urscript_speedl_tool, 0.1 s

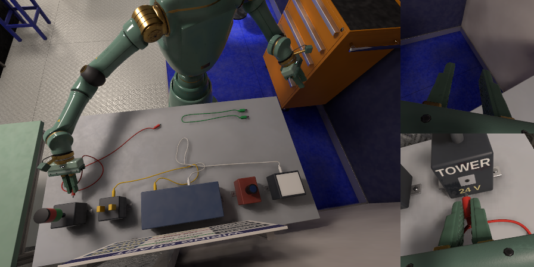R -473 785 82, 12 58 -81, -99 0 -15, 11. L 498 669 548, 72 57 -39, -47 -2 -88, 33. Base. Camera 840, 4 92 39, 100 -4 0

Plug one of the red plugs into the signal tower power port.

speedl(in_tool([0.025, 0.010, 0.022, 0.00, 0.00, 0.00]), a=5) # right
rq_move(255) # right
speedl(in_tool([0.000, 0.000, 0.000, 0.00, 0.00, 0.00]), a=5) # left
rq_move(178) # left
set_base([0.000, 0.000, 0.00])
